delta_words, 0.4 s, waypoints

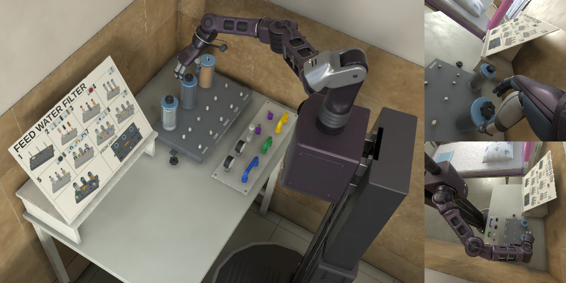R 5 1288 1250, 0 100 0, -81 0 -58, 60, tips 13 3 105, 20 76 105, 6 76 106, -8 34 55, -18 33 50. Base. Camera 1475, 5 80 60, 100 -7 0

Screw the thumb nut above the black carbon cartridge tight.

R right 2 down 5 away 2 close 5t500504500i500495500m500495500r500500500l501500499 B500500500
